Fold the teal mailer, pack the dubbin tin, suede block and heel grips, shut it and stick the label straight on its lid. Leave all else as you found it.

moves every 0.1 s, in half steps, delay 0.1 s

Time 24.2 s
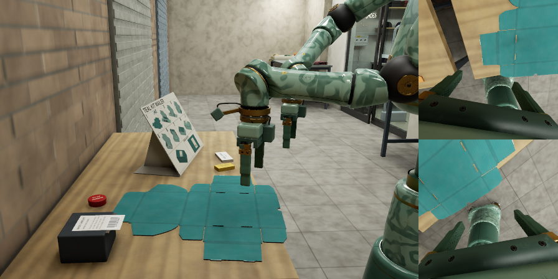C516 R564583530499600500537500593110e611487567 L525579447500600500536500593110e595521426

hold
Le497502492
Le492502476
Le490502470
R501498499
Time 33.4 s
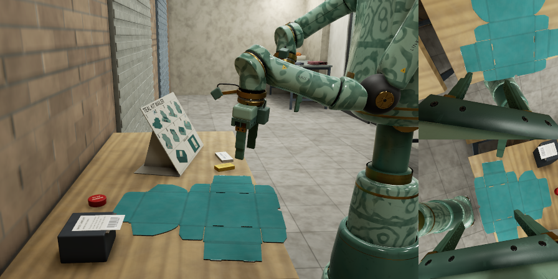C516 R551553519481593468402482506110e580500607 L522571467493599512549493587069e596533456

L483468561514550511486
L484468563512550511500
L484468563512550511487
L483466561514550511500
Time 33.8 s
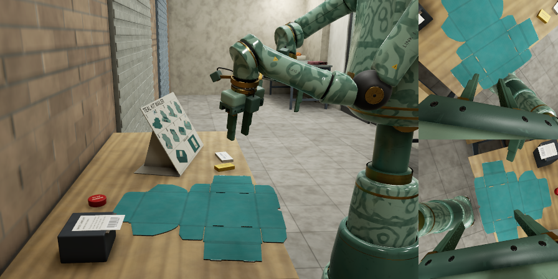C516 R551553519481593468402482506110e580500607 L518564481492597524579491561041e592531457

L483466561514548511486
L483468561513548510500
L484468563513550510486
L483466561514550511500
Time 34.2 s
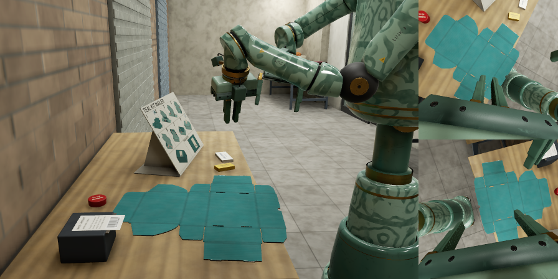C516 R551553519481593468402482506110e580500607 L515557495497593536597494525014e584526459

L484468557513546510500
L491480536507528507500
hold
hold
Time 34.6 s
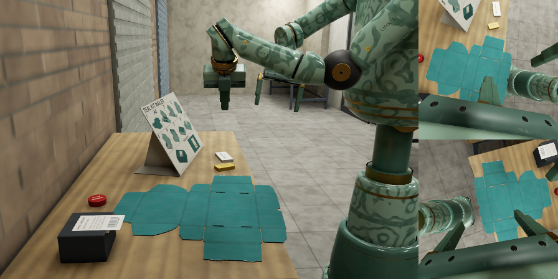C516 R550553519481593468402482506110e580500607 L511551506504590543600499493000e576520462

hold
hold
Le490500470
L500498500e479496441
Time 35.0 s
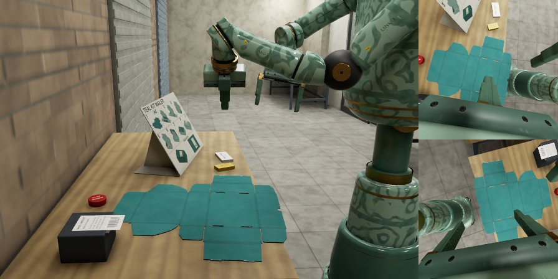C516 R551553519481593468402482506110e580500607 L511551506503590543600500494000e577520461

Le473490433
Le472484434
L501500499e471476435
Le471470438
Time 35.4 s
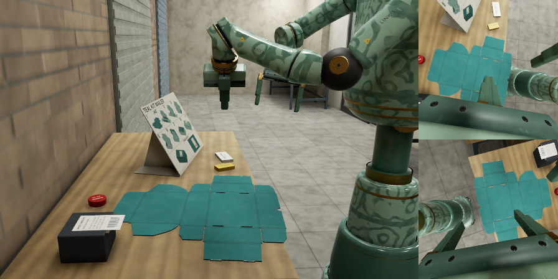C516 R551553519481593468402482506110e579500607 L511551507503590543600500494000e571518448

L501500499e469464443
Le469460448
Le471456455
Le471452461
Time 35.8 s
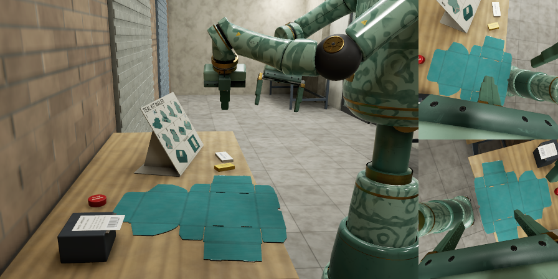C516 R551553519481593468402482506110e579500607 L511551507503590543600500494000e564511436

L501500499e471448467
L500500497e477456475
Le487476488
hold
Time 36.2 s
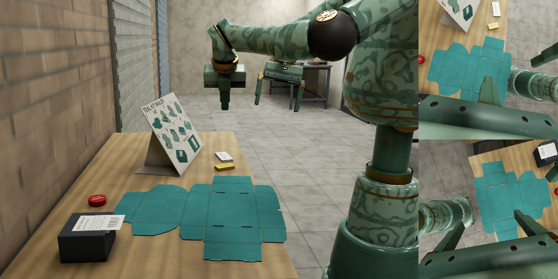C516 R551553519481593468402482506110e580500607 L511551507503590543600500494000e559500429

hold
hold
R501502499 L501502499
R501510499e499510499 L501510499e500510500
R500520500e497520500 L500520500e500522500
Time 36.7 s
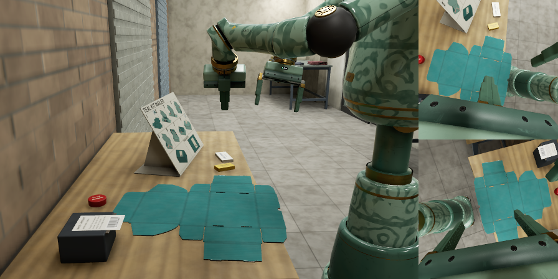C516 R551553519481593468402482506110e579500607 L511551506503590544600500493000e558500429

R500528500e497528500 L500530500e500534500
R501536501e497536500 L501536501e500540500
R501546501e499542501 L501544501e500546500
R500554500e500548500 L501554499e501550501
